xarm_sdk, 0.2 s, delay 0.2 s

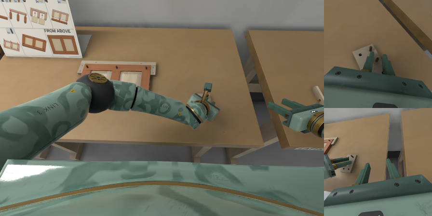R 367 -399 1006, 78 22 -58, 26 -97 -1, 46. L 431 -194 901, 60 -49 -63, -64 -77 0, 24. Base. Camera 97 1 1470, 47 1 -88, 2 -100 0
right.set_servo_cartesian([367.1, -398.7, 1006.3, -179.2, -54.5, 14.3])
right.set_gripper_position(353)
left.set_servo_cartesian([430.9, -193.8, 901.5, -179.7, -51.2, -39.7])
left.set_gripper_position(185)
base.move(0.0, 0.0, 0.0)

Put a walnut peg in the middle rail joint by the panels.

right.set_servo_cartesian([366.9, -398.5, 1006.4, -179.2, -54.5, 14.4])
left.set_servo_cartesian([430.6, -193.8, 900.0, -179.7, -51.2, -39.7])
left.set_gripper_position(0)
